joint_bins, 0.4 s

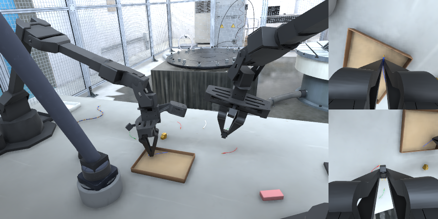R joints 47 -10 128 10 49 30, 254 -219 933, 5 25 -97, -21 95 24, 11. L joints 75 34 80 9 59 13, 166 -35 859, -10 -15 -98, 84 51 -16, 1. Camera -251 -371 1240, 75 51 -42, 53 -84 -7

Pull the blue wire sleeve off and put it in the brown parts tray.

128 128 128 128 128 128 3 126 128 128 132 128 126 63
